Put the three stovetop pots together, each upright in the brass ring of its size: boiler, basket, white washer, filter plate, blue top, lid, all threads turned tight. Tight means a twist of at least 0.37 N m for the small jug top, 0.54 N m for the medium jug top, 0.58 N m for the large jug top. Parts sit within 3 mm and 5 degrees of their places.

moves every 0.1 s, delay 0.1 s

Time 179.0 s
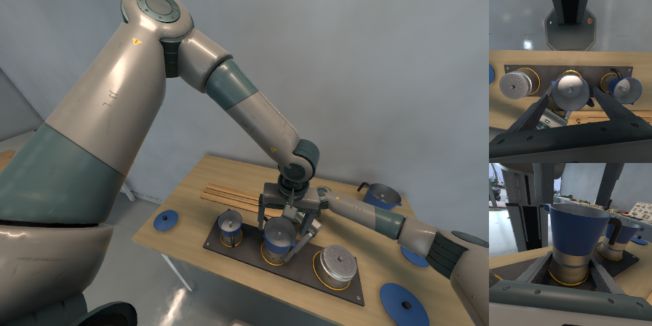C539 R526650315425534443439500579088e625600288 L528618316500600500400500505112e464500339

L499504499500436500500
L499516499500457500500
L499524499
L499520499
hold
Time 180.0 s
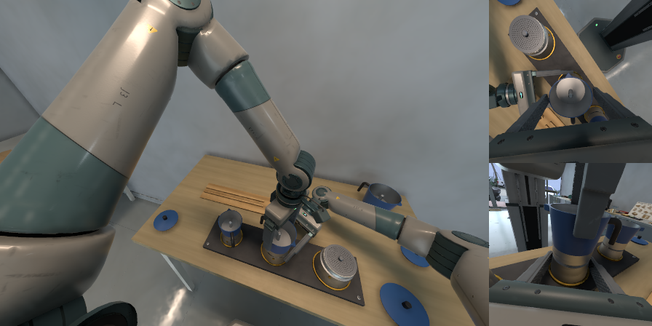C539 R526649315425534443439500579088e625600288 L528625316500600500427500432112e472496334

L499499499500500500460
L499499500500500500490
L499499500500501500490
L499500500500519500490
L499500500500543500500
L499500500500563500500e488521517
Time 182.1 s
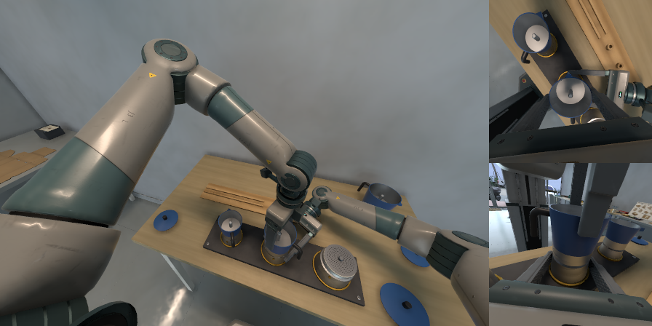C539 R526649315425534443439500579088e625600288 L528625316500600500575500567099e461517348

L500500499500574500500e496512505
L500500498500574500500
L500500499500574500500e496512505
L500500498500575500500
L499500499499575500500e496510504
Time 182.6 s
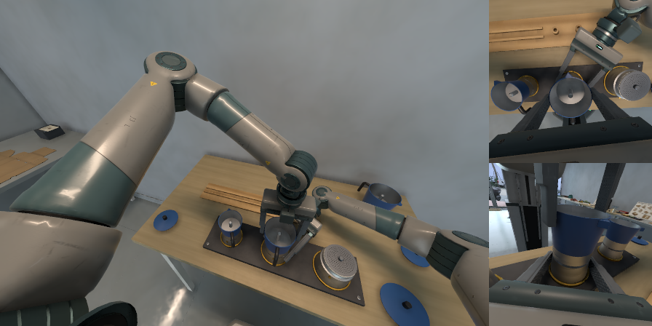C539 R526649315425534443439500579088e625600288 L528625316500600500594500467099e459522350

L499500499500575500500
L499500499500574500500
L499500499500573500500e497510503
L499500499500555500500
L499500499500532500500
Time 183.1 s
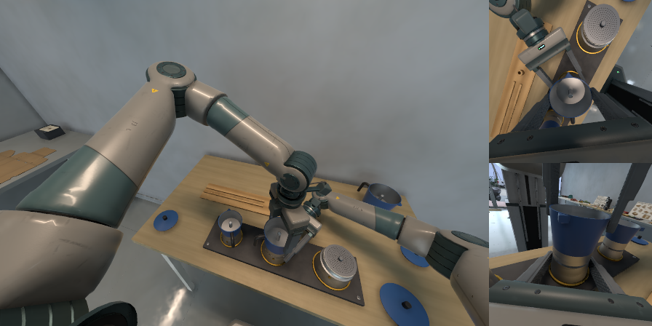C539 R526650315425534443439500579088e625600288 L528626316500600500516500401099e458527352

hold
hold
hold
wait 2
L499500499500500500513
hold
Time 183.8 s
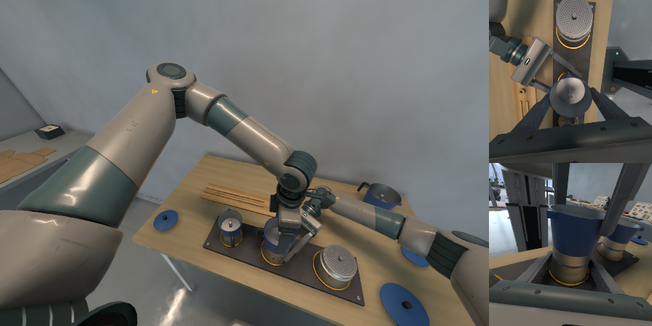C539 R526649315425534443439500579088e625600288 L528625316500600500488500401099e458527352

hold
hold
L499494499500499500500
L499482499500495500500
L499474500500484500500
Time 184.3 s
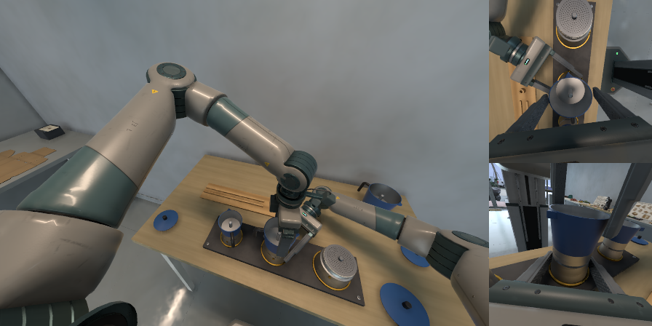C539 R526649315425534443439500579088e625600288 L528625316500600500488500401112e458527352

L499478499500463500500e496481495
L499488499500444500500e499483495
L500496499500432500500e502485495
L500499499500428500500e503487495
L500499499500427500500
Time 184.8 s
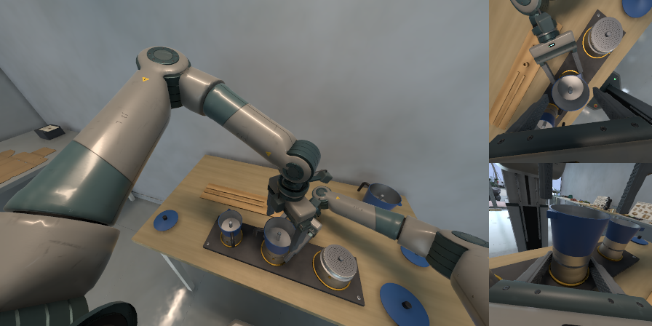C539 R526650315425534443439500579088e625600288 L528619316500600500550500413112e457520350

L499499499500427500500e504486494
L499499499500426500500
L499499499500426500500
L499500499500426500500e504485493
L499500500500427500500
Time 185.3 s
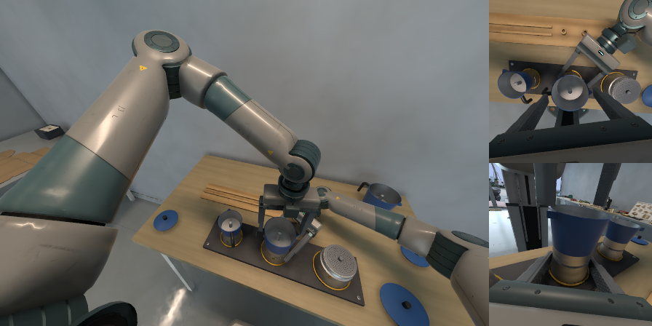C539 R526650315425534443439500579088e625600288 L528619316500600500600500501112e459513347

L499499500500427500500e506482490
L499499499500427500500
L499499499500426500500
L499499499500426500500e508481489
L499499499500426500500
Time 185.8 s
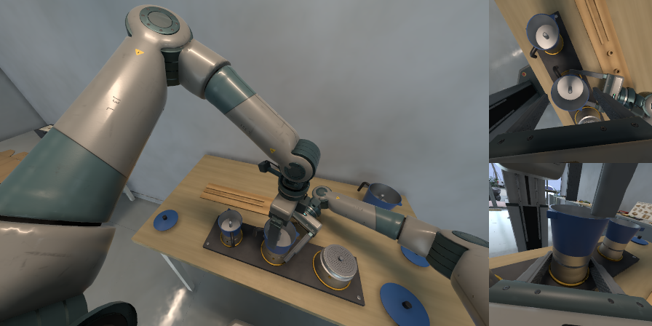C539 R526649315425534443439500579088e625600288 L528618316500600500548501588112e461506343

L499499499501427500500
L499499499501427500500e513478483
L499499499501427500500
L499499499500427500500e515476479
L499499499500427500500
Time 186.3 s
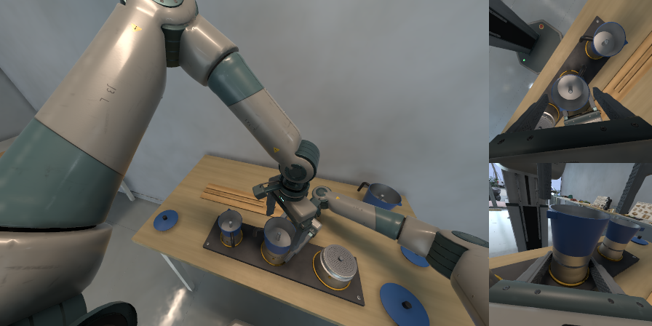C539 R526649315425534443439500579088e625600288 L528619316500600500447500585112e466496336

L499499499500427500500
L499499499500426500500
L499499499501426500500
L499499500501426500500
L499499499500427500500
